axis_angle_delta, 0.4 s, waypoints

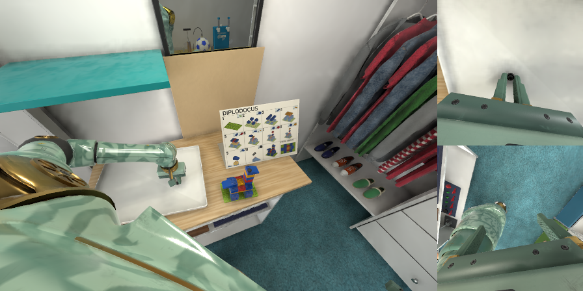R 246 -329 -4, 0 0 -100, 0 -100 0, 110. L 309 391 20, 1 0 -100, -59 80 -1, 15. Base. Head 31 47. Camera 111 41 645, 58 35 -73, 51 -86 0

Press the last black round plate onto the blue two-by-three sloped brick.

right position: 0.0 0.0 0.0
left position: 6.4 -11.9 8.8; rotation: 0.02 -0.05 1.00 2.2; gripper: 0.0
base: 0.0 0.0 0.0
head: -0.1 0.0
